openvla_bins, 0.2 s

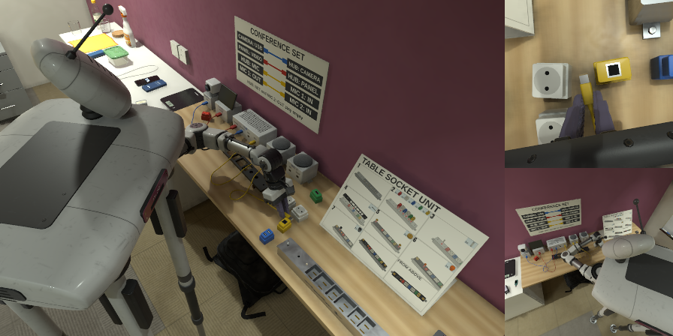R 116 163 1266, 25 85 47, -70 49 -52, 14. Base. Camera 1007, 0 -73 -68

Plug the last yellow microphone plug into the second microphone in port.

123 110 118 128 120 123 0 128 128 128
